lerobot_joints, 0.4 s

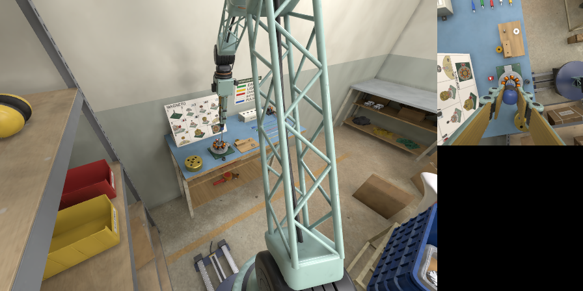R joints 19 33 95 0 52 -92, 778 -261 260, 0 0 -100, -95 30 0, 31. Torso joints 165. Base. Camera 54 169 745, 67 -37 -64, -49 -87 0
{"j1.pos": 19.3, "j2.pos": 33.2, "j3.pos": 94.8, "j4.pos": 0.2, "j5.pos": 52.0, "j6.pos": -92.0, "grip.pos": 17, "t1.pos": 164.8, "forward.pos": 0.0, "left.pos": 0.0, "turn_left.pos": 0.0}

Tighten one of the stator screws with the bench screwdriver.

{"j1.pos": 19.3, "j2.pos": 33.3, "j3.pos": 94.9, "j4.pos": 0.2, "j5.pos": 51.8, "j6.pos": -107.2, "grip.pos": 1, "t1.pos": 164.8, "forward.pos": 0.1, "left.pos": 0.0, "turn_left.pos": 0.0}
